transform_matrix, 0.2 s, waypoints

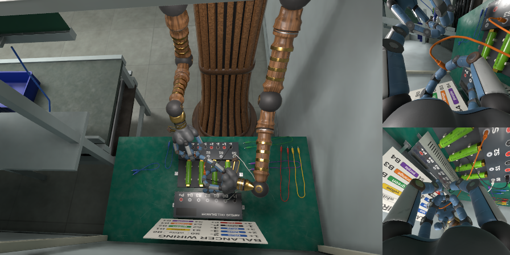R 584 -195 268, 58 24 -78, -28 96 9, 34, tips 0 -26 179, 27 0 179, 0 27 179, -27 0 179. L 687 -132 255, -25 -94 -22, -78 33 -53, 4, tips 0 11 162, 115 0 177, 0 -12 162, -115 0 177. Base. Camera 934 -63 1466, -39 -11 -92, -4 99 -10
right matrix: -0.769 -0.277 0.576 0.584 -0.165 0.957 0.240 -0.195 -0.617 0.089 -0.782 0.268; gripper: 0.034; thumb: 0.000 -0.026 0.179; index: 0.027 0.000 0.179; middle: 0.000 0.027 0.179; ring: -0.027 0.000 0.179
left matrix: -0.568 -0.784 -0.251 0.687 -0.039 0.330 -0.943 -0.132 0.822 -0.526 -0.218 0.255; gripper: 0.004; thumb: 0.000 0.011 0.162; index: 0.115 0.000 0.177; middle: 0.000 -0.012 0.162; ring: -0.115 0.000 0.177
base: 0.000 0.000 0.000

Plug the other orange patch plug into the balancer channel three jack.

right matrix: -0.687 -0.397 0.609 0.604 -0.265 0.917 0.299 -0.193 -0.677 0.044 -0.735 0.286; thumb: 0.000 -0.027 0.179; index: 0.026 0.000 0.179
left matrix: -0.568 -0.784 -0.250 0.687 -0.041 0.330 -0.943 -0.132 0.822 -0.526 -0.220 0.255; gripper: 0.000; thumb: 0.000 0.000 0.152; middle: 0.000 0.005 0.149
